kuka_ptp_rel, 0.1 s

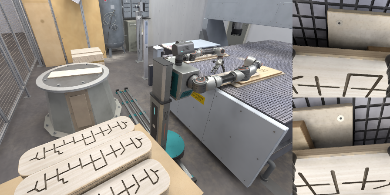R joints 100 18 -106 39 -60 84 22, 732 -151 975, 1 26 -97, -100 5 1, 126, tips 0 -76 145, 23 103 129, 0 74 146, -23 103 129. L joints 98 5 -106 20 -58 89 12, 746 83 976, -2 -26 -97, 100 -5 -1, 126, tips 0 75 145, 23 -103 129, 0 -73 147, -23 -102 129. Torso joints 607. Base. Camera -786 -1002 1679, 39 75 -53, 89 -46 0

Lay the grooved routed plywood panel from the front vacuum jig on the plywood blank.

R: PTP_REL {A1 -0.08, A2 0.56, A3 0.31, A4 0.42, A5 0.21, A6 -0.09, A7 -0.39}
L: PTP_REL {A1 0.03, A2 0.12, A3 0.07, A4 0.02, A5 0.06, A6 0.17, A7 -0.30}
